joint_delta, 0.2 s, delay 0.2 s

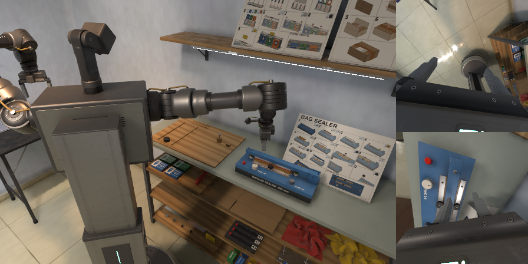R joints 66 118 -89 104 -62 2 8, 158 -725 144, 9 -9 -99, 94 -33 11, 48. L joints 136 37 -135 93 -75 34 136, 534 380 358, 0 0 -100, 0 -100 0, 110. Torso joints 806. Base. Camera -823 -201 864, 84 -16 -52, -19 -98 -1

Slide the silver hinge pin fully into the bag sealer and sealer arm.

R515476520631529362479481 L501500500499499501499500 T499 B500500500
